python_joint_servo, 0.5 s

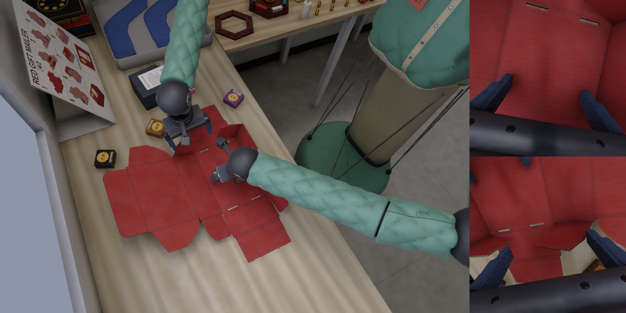R joints 87 28 -102 82 97 -80 -34, 856 -97 866, -15 1 -99, 99 -6 -15, 110. L joints 81 34 -104 94 95 -54 -38, 790 32 797, -2 -38 -93, -100 6 0, 100. Torso joints 682. Base. Camera 1031 411 1694, -28 -41 -87, -87 49 5
right.servo_j([1.520, 0.496, -1.786, 1.425, 1.686, -1.404, -0.601])
right.gripper.move(0.110)
left.servo_j([1.421, 0.588, -1.808, 1.635, 1.658, -0.935, -0.656])
left.gripper.move(0.100)
torso.move(0.682)
base.move(0.000, 0.000, 0.000)

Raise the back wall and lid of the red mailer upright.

right.servo_j([1.553, 0.562, -1.808, 1.624, 1.662, -1.387, -0.477])
left.servo_j([1.409, 0.579, -1.816, 1.619, 1.651, -0.928, -0.661])
torso.move(0.677)
